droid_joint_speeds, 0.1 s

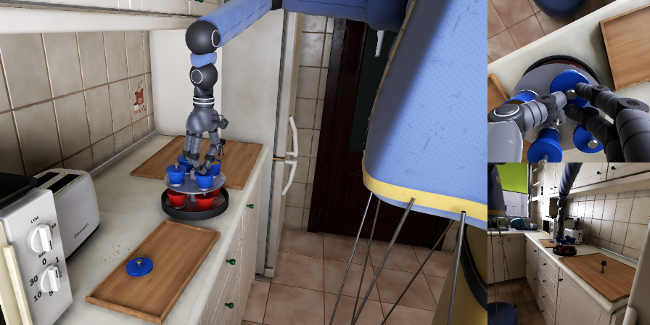R joints 98 29 -113 118 -70 -3 104, 627 -81 1061, 0 1 -100, 28 96 1, 3, tips 0 -15 176, 15 17 179, -15 5 174. Torso joints 903. Base. Camera 156 759 1462, 35 -86 -38, -92 -39 4

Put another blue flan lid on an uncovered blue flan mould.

[0.00, 0.00, 0.00, 0.00, 0.00, 0.00, 0.00, 0.94, 0.000, -0.030, 0.005, 0.000, 0.012, 0.000, 0.000, 0.022, 0.010, 0.000, 0.000, 0.000, 0.00]
